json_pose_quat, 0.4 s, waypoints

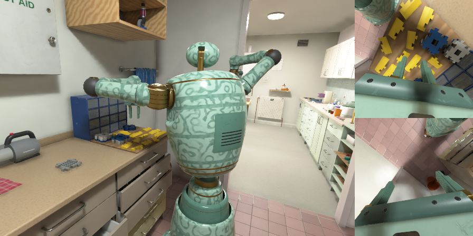R 326 -467 328, 0 0 -100, 0 100 0, 110. L 460 232 165, 0 0 -100, 55 84 0, 37. Base. Camera -662 593 445, 83 -50 -24, -51 -86 4
{"right": {"position": [0.326, -0.467, 0.328], "rotation": [0.000, 0.000, 1.000, 0.000], "gripper": 0.110}, "left": {"position": [0.460, 0.232, 0.165], "rotation": [0.002, -0.286, -0.958, 0.001], "gripper": 0.037}, "base": [0.000, 0.000, 0.000]}

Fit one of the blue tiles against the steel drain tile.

{"left": {"position": [0.480, 0.339, 0.080], "rotation": [0.001, -0.390, -0.921, 0.002]}}
